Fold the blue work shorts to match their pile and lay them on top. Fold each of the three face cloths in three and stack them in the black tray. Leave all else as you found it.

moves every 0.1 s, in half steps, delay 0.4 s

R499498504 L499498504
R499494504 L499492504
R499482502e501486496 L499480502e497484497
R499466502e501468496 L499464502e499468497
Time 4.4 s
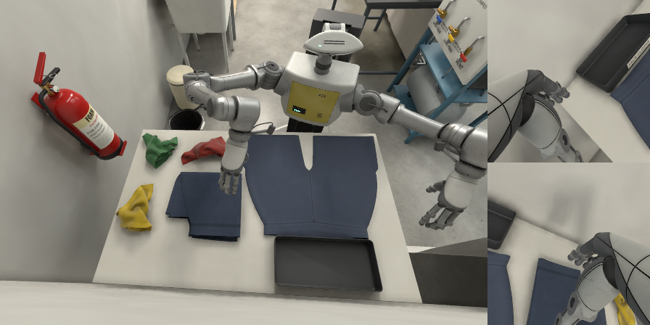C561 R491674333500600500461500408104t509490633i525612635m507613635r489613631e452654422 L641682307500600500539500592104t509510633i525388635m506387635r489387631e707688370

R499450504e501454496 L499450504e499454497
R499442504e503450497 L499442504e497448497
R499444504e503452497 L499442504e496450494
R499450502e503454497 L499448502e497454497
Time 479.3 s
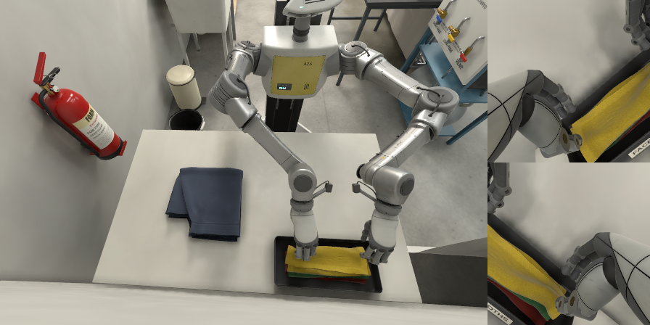C561 R542693281499598483506483402036t514525634i525577635m506577635r489578632e486628384 L590693278499598483519517597036t514475634i525423636m506424635r488423632e653648381

R500512500511502499500e525514493
R503520499519502500500
R504524499523500499500
R504528501523500499500
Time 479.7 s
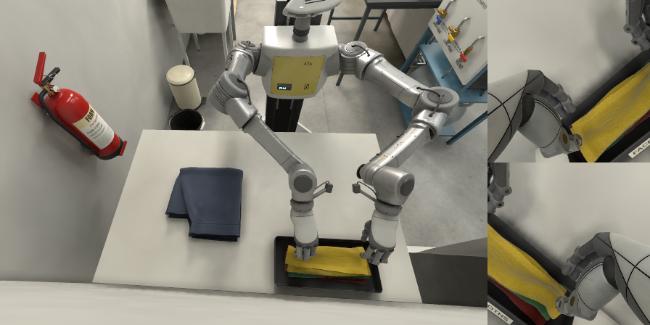C561 R542693281499599484505484401036t514525634i525577635m506577635r489578632e486628384 L590692279499598483519517597036t514475634i525423636m506424635r488423632e653648381

R501530503521500498500
R501528503517502499500
R499528502515502499500
R499524504511500499500
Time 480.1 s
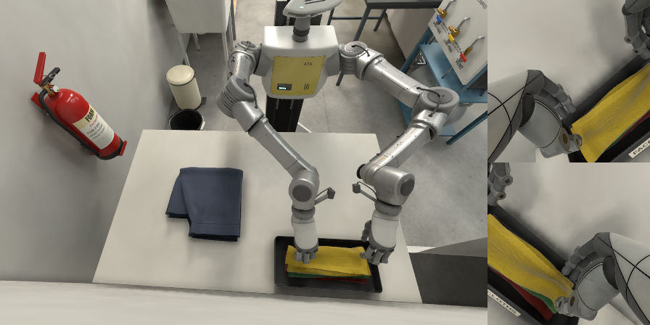C561 R543698281500600499505499400036t514525634i525577635m506577635r489578632e492633382 L590693278499598483519517597036t514475634i525423636m506424635r488423632e653648381

R496522505509500499500
R498518506
R498518506
R498516506
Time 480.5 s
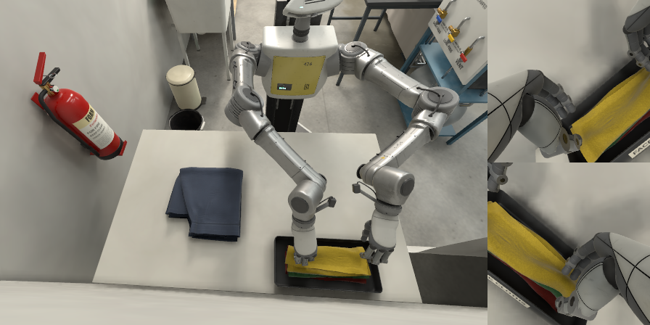C561 R544704281501599510504510401036t514525634i525577635m506577635r489578632e498640380 L590693278499598483519517597036t514475634i525423636m506424635r488423632e653648381

R498514508
R498510508
R498508506
R498506506e511506499
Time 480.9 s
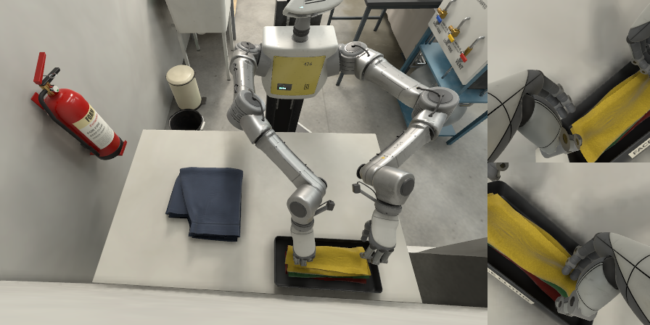C561 R544709282501599512504512401036t514525634i525577635m506577635r489578632e498642379 L590693278499598483519517597036t514475634i525423636m506424635r488423632e653648381

R498504506e511506499
hold
hold
Rm500500501
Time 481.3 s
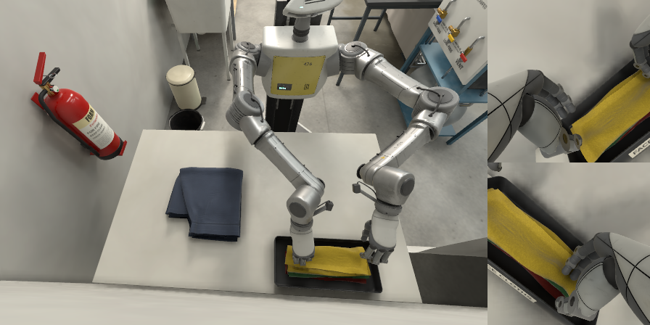C561 R544711282501599512504512401036t514525634i525577635m506577635r489577632e497643379 L590693278499598483519517597036t514475634i525423636m506424635r488423632e653648381

Ri500500501
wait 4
R499496504
R499494504i500500499
R498488506
R498482508
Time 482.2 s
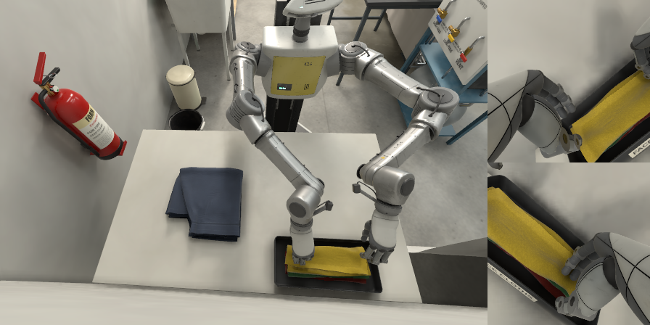C561 R544711282501599512504512401036t514525634i525576636m506577636r489577632e498642379 L590693278499598483519517597036t514475634i525423636m506424635r488423632e653648381

R498476508
R498472508
R498468508
R498462508
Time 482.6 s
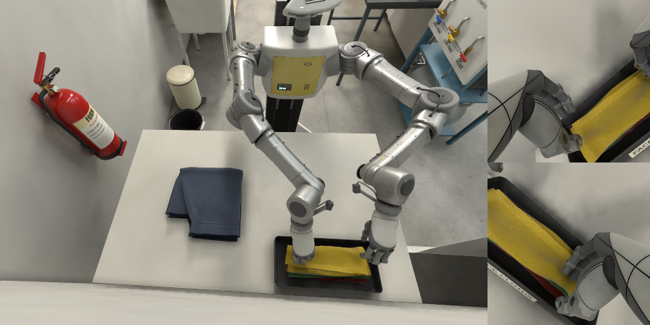C561 R544710283501599512504512401036t514525634i525576635m506577636r489578632e497642379 L590693278499598483519517597036t514475634i525423636m506424635r488423632e653648381

R497460510
R496460511
R497466510
R498472508
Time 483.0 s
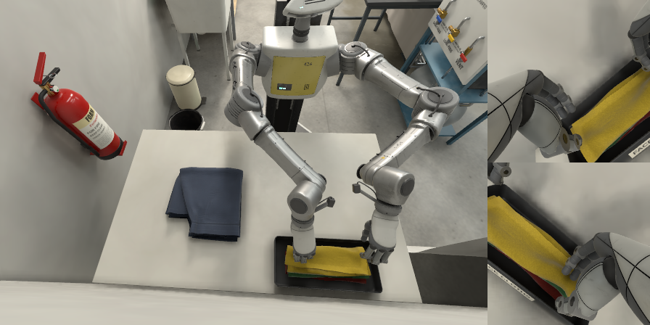C561 R543703284501599512504512401036t514525634i525576635m506577636r489577632e496638380 L590693278499598483519517597036t514475634i525423636m506424635r488423632e653648381

R498484506
hold
hold
R498490512497500501500t500498500i500502500m500502499r500502500 L501490511502500501500t500502500i500498500m500498500r500498500
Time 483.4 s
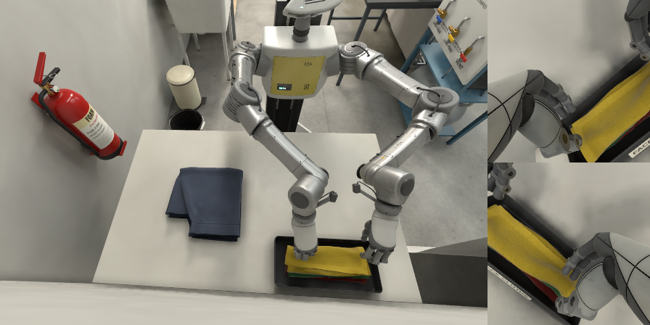C561 R543696285501599512504512401036t514525634i525576635m506577636r489577632e495634381 L590693278499598483519517597036t514475634i525423636m506424635r488423632e653648381

R497482522t499495500i500506500m500506499r500505500e491478508 L503482522t499505500i500495500m500494500r500494500
R498468533496500501500t499491500i500509500m500509500r500508500 L508472534504500499500t499508500i500491500m500491500r500491500
R497462543494502500500t498490500i500510500m500510500r500510500 L511468544506500500500t498510500i500490500m500490500r500490500
R496460551494502500500t498489500i500510500m500510500r500511500 L516464549508500501500t498511500i500489500m500490500r500490500
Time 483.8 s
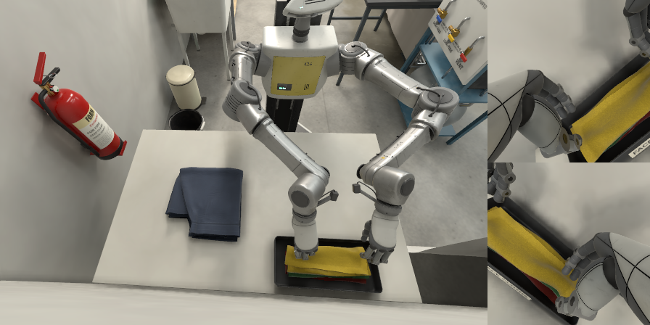C561 R543696285501599512504512401036t514524634i525577635m506577635r489578632e494633382 L590692279499599483519517597037t514476634i525423636m506423635r488422632e653647381

R493460554496502501500t498489500i500511500m500511500r500511500 L516466554508498501500t498511500i500489500m500489500r500490500e526470523
R494460559496500501500t498489500i500511500m500511500r500511499 L517466558508498501500t498511500i500489500m500489500r500489499
R493464561496500501500t498489500i500511500m500511500r500511499e469454530 L520468561508500501500t498511500i500490500m500489500r500489499
R492468565e471456531 L522468564506500500500i500493500
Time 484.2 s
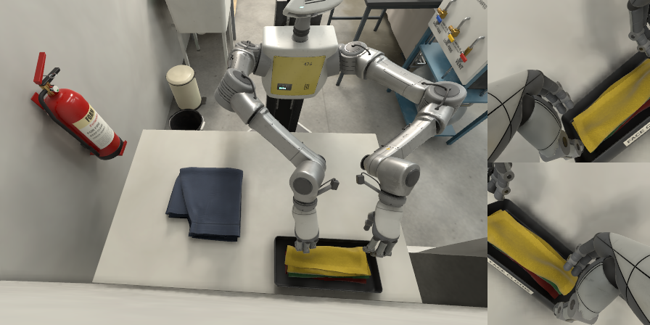C561 R543689293500600508503508400060t512513634i525589635m506589635r489590632e488623386 L592687287499599487519513597060t512487634i525411636m506411635r488410632e659643385

R493468567498500499500 L521470566507500498500
R491470568 L523474566
R489472572498500499500 L522474568506500500500
R489472574e468466536 L526474569506500500500
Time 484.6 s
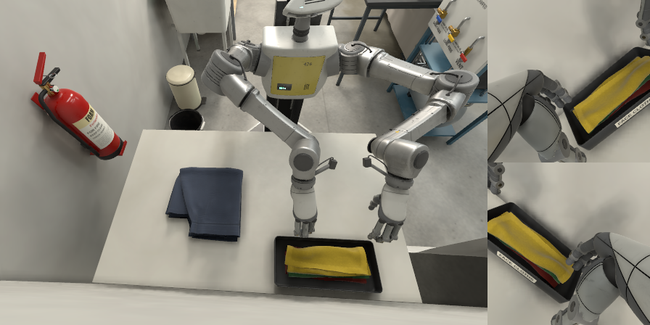C561 R542682304500600504503504400087t510499634i525603635m507603635r489603631e480612393 L597680299498600491518509598087t510501634i525398636m506398635r488397631e666637392

R488472576498500499500e469464538 L526474571
R485472579 L529476574504500499500
R485474581500500500500 L529476574506500500500
R484476583500500500500 L530478577
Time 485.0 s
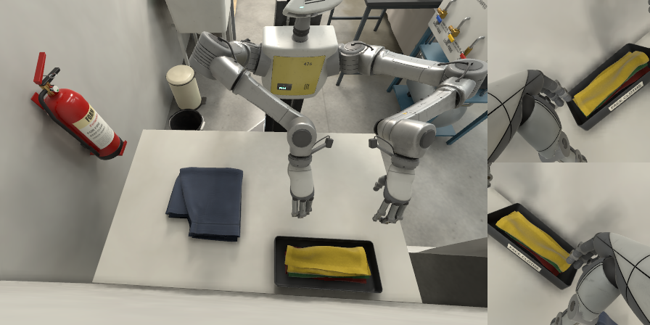C561 R540676319500600502503502400089t510498634i525603635m507603635r489604631e472604401 L602675312498600494518506598089t510502634i525396636m506397635r488396631e675633400

R483478585e467474544 L530478577505502497500
R482480589e468474547 L533480580
R481482593499500502500e466478548 L533480582504500499500
R481484591e467482544 L533484580504500499500
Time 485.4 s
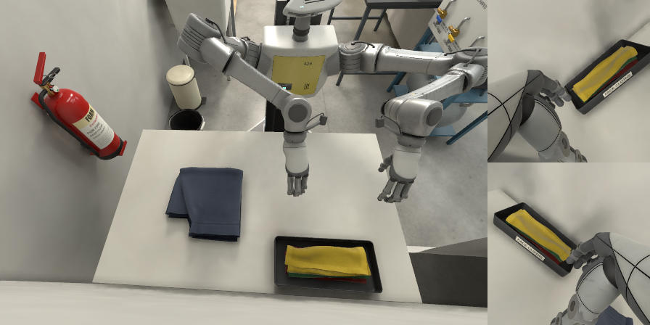C561 R538671335501600500503500400089t510498634i525603635m507603635r489604631e464597410 L608671327499600497518503598089t510502634i525396636m506397635r488396631e683631410

R482486582e470486543 L531486573
R485490567e476490534 L525488560
R488494551e484494524 L517492545503500499500
R493496529e492496512 L509494524
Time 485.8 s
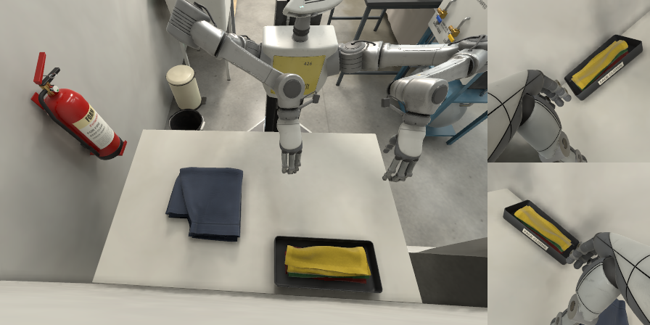C561 R534668353500600499502499400089t510498634i525603635m507603635r489604631e457592421 L615668343499600499518501598089t510502634i525396636m506397635r488396631e691629423

Re497498501
hold
hold
hold
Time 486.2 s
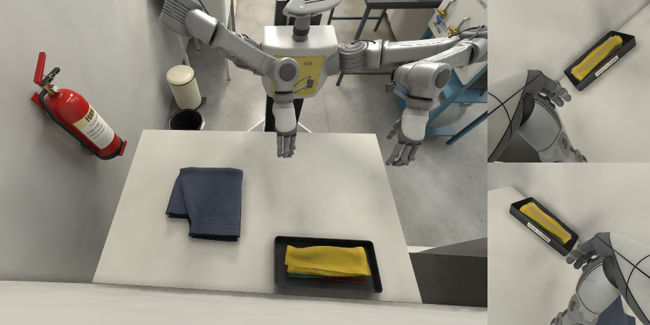C561 R532666363500600499502499400089t510498634i525603635m507604635r489604631e453590427 L619666353500600500518500598089t510502634i525396636m506397635r488396631e695628432

hold
L499498504
hold
hold
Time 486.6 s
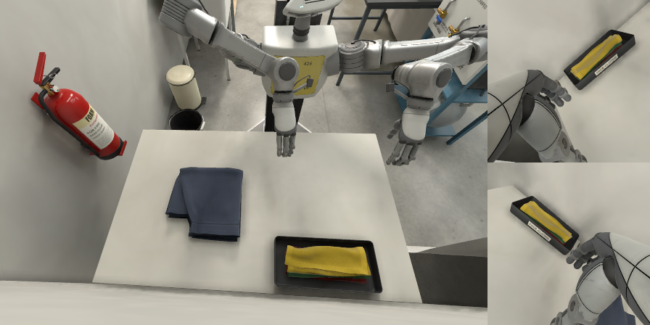C561 R532666363500600500503500400089t510498634i525603635m507604635r489604631e453590426 L619666353500600500518500598089t510502634i525396636m506397635r488396631e695628432

hold
hold
hold
hold
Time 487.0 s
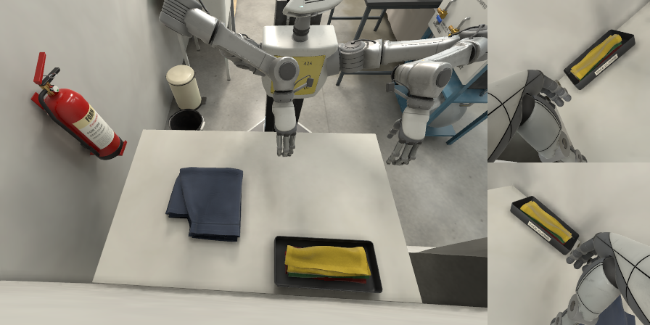C561 R532666363500600500503500400089t510498634i525603635m507604635r489604631e453590426 L619666353500600500518500598089t510502634i525396636m506397635r488396631e695628432

hold
hold
hold
hold
